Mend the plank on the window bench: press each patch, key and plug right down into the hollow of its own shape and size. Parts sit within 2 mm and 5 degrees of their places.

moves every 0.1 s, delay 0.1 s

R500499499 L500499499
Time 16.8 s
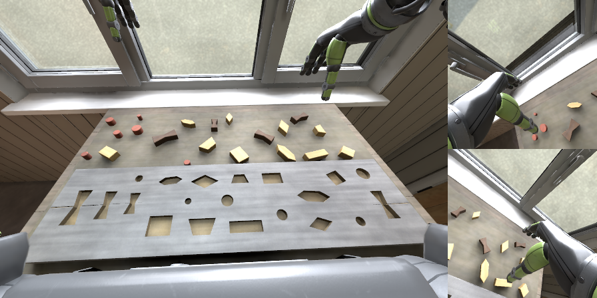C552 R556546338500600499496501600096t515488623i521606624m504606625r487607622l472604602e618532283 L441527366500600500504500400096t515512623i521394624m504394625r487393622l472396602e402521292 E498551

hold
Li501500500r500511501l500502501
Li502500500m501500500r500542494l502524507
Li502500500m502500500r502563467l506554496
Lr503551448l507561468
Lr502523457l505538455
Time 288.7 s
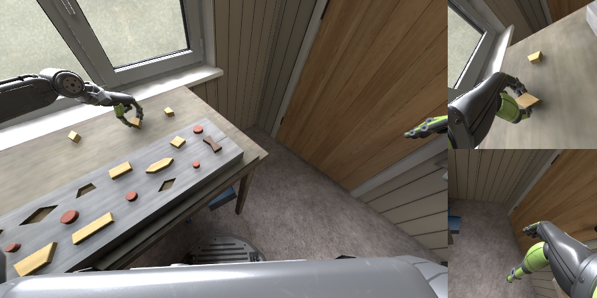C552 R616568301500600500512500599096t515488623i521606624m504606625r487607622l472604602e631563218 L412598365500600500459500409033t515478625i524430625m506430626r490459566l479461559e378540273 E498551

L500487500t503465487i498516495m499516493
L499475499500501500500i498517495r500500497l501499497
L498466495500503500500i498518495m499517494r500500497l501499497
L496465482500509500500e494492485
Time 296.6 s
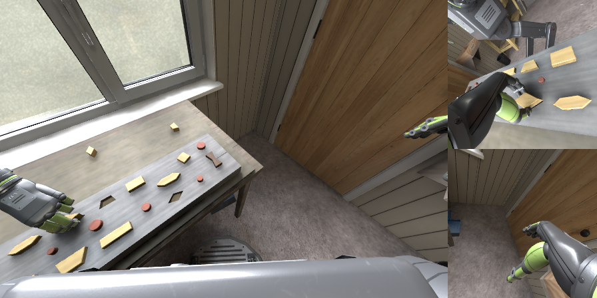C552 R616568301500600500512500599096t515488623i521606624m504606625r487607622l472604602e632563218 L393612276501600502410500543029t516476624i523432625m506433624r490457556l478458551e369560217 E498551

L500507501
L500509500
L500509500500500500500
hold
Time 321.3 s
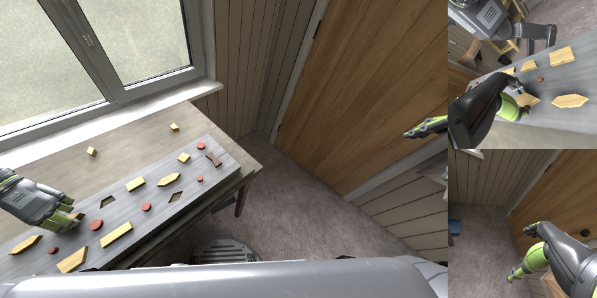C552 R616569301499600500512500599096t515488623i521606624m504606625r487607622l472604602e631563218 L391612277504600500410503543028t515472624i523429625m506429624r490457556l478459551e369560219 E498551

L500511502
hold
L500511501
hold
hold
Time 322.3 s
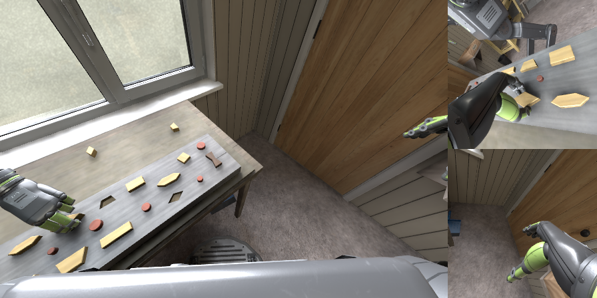C552 R616568301500600500512500599096t515488623i521606624m504606625r487607622l472604602e632563218 L392613277504600500410503543033t515475624i523427625m506427624r490457556l478459551e369560218 E498551

L500486501
L497487502500500502500t500504500i500501500m500501501r500502504l500500502
L493490503500500504500i500502500m500502501r500501503l500501503
L489495506500500506500r500502507l501502506
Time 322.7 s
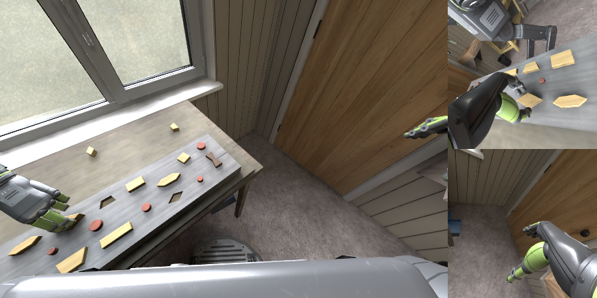C552 R616568301500600500512500599096t515488623i521606624m504606625r487607622l472604602e632563218 L391608277501600500409501542038t515478624i523425625m506425624r490458558l478459552e369560218 E498551

L488500507501500507500r500500504l501502505
L492506505m500499500r500500504l500500503
L498510502r500500502l500500502
L500512501r500500502l500500502
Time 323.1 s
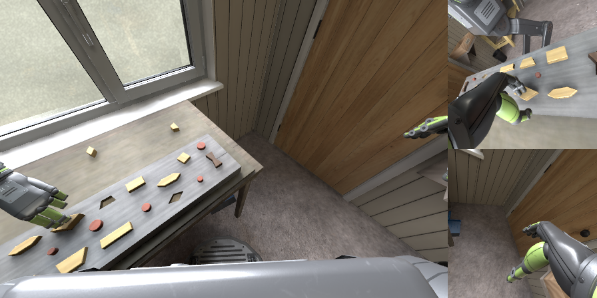C552 R616568301500600500512500599096t515488623i521606624m504606625r487607622l472604602e632563218 L387609279495600501410495542038t515480624i523426625m506427624r490459563l478460558e369559219 E498551

L500514501m500498502
L499518502i500498501r500501501
L498520502i501496502m501494504r500501501
L497519502i501494502m501492504
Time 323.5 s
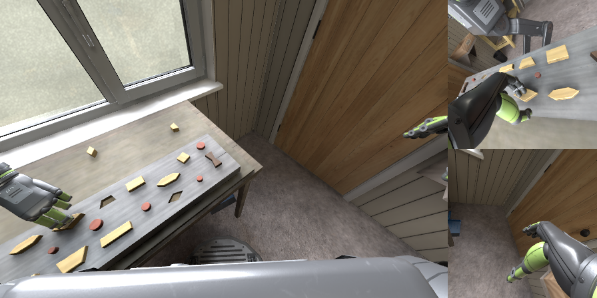C552 R616569301499600500512500599096t515488623i521606624m504606625r487607622l472604602e631563219 L387611279496600501410496543035t515480624i523430623m506431623r490459565l478461559e367559221 E498551

Li501494503m501492504
Li500493503m500490504
Li500492503m500489504
L496514500i500492503m500488504
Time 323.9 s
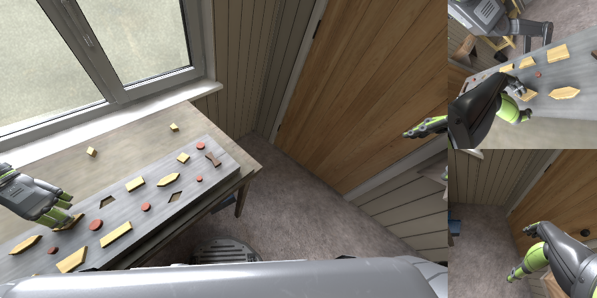C552 R615569301499600500512500599096t515488623i521606624m504606625r487607622l472604602e631563219 L387611280497600500410497543035t515480624i524429624m506431624r490460565l478461559e367558221 E498551

L497499500i500491503
L499485500m501488504e501504495
L507483497500500499500i500497500m501492502e501504495
L514489494499500495500i500504499m500503498e501503497
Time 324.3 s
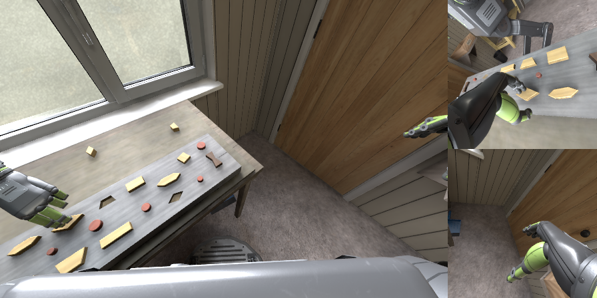C552 R616568301500600500512500599096t515488623i521606624m504606625r487607622l472604602e632562218 L388607279496600500410496542045t515480624i524421627m507419628r490460565l478461559e369558220 E498551

L517496493498500494500i500505499m499507498e501501497
L516499494498500494500m499507498e501501497
L511500497499500495500e501502498
L507500499499500496500
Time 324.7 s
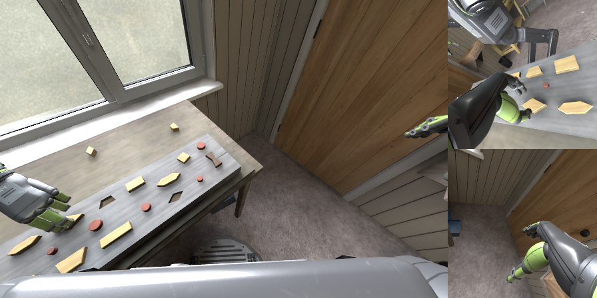C552 R616568301500600500512500599096t515488623i521606624m504606625r487607622l472604602e632563218 L395605276505600498410505543040t515480624i524426626m506425626r490460565l478461559e369560218 E498551

L503500500
L501500500
hold
hold
L503503499
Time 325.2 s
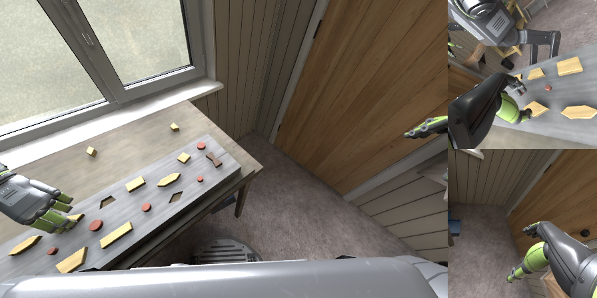C552 R616568301500600500512500599096t515488623i521606624m504606625r487607622l472604602e632563218 L396605275507600497410508542040t515480624i524426626m506426626r490460565l478461559e369560218 E498551

L506507498
L508508497
L507507497
L504506499
